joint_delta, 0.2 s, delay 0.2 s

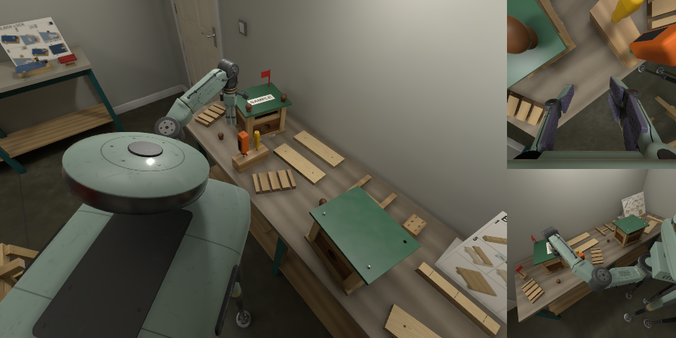R joints -45 114 82 69 -111 -106 -128, 795 65 229, -1 0 -100, -99 -15 1, 56. Torso joints 615. Base. Camera -102 -267 957, 63 16 -76, 24 -97 0

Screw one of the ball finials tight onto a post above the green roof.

R506449559430550550487500 B500500500
